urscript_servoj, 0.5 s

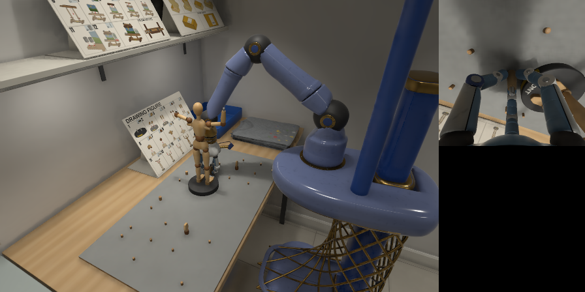R joints 7 48 13 106 -21 28 -69, 508 26 832, 0 0 -100, 0 100 0, 17, tips 0 -16 147, 14 8 147, -14 8 146. Torso joints 591. Base. Camera 81 891 1514, 35 -79 -50, -92 -39 -3
servoj([0.1275, 0.8304, 0.2335, 1.8581, -0.3685, 0.4942, -1.2077])
rq_move(225)
set_thumb([0.000, -0.016, 0.147])
set_index([0.014, 0.008, 0.147])
set_middle([-0.014, 0.008, 0.146])
set_torso([0.591])
set_base([0.000, 0.000, 0.0000])

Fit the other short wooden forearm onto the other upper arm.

servoj([0.1197, 0.8501, 0.2229, 1.8575, -0.3766, 0.4704, -1.1998])
rq_move(255)
set_thumb([0.000, -0.008, 0.143])
set_index([0.003, 0.001, 0.141])
set_middle([-0.004, 0.002, 0.141])
